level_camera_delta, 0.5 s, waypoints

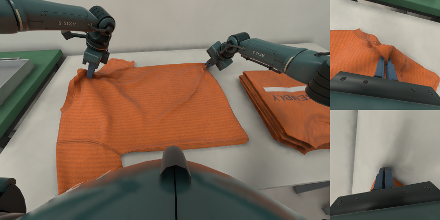R 221 380 625, -19 77 61, 60 58 -55, 4. L -297 323 461, -50 86 -6, -9 2 100, 7. Base. Head 3 50. Camera 1200, 0 77 64, 100 0 0

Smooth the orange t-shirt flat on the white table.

R500500500500500500497 L490505500504500472499 B500500500 E500499
